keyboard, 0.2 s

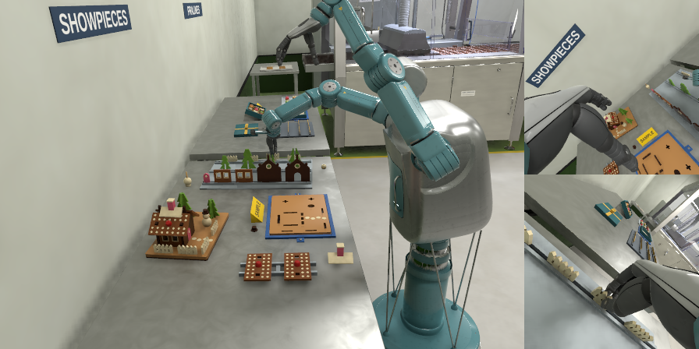R 9 663 1799, 0 100 0, 11 0 99, 1, tips 15 38 124, 21 55 125, 4 55 125. L 107 187 1373, -6 100 0, 100 6 -5, 96, tips 15 12 123, 21 -106 124, 4 -106 125. Base. Camera 711, -2 39 92, 100 6 0

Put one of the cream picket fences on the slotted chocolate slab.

R> r10 x1
